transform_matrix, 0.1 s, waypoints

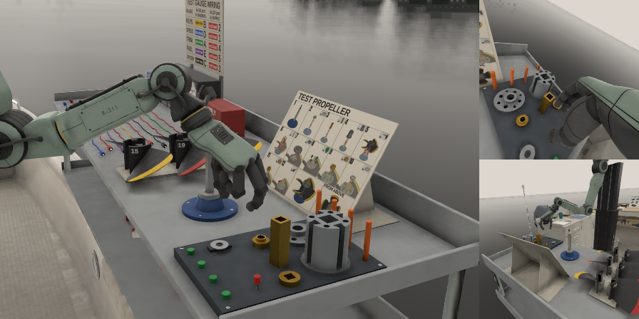R 651 -146 1051, 12 14 -98, 67 -74 -2, 51, tips 20 20 149, 30 90 150, 8 91 150, -13 48 80. Base. Camera 424 -1087 1466, 22 92 -33, 97 -23 1
matrix: 0.732 0.671 0.122 0.651 0.656 -0.741 0.141 -0.146 0.185 -0.023 -0.982 1.051; gripper: 0.051; thumb: 0.020 0.020 0.149; index: 0.030 0.090 0.150; middle: 0.008 0.091 0.150; ring: -0.013 0.048 0.080
base: 0.000 0.000 0.000

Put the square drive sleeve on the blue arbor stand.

matrix: 0.828 0.556 0.070 0.692 0.553 -0.831 0.062 -0.160 0.092 -0.013 -0.996 1.057; gripper: 0.044; thumb: 0.020 0.023 0.149; index: 0.030 0.088 0.150; middle: 0.008 0.089 0.149
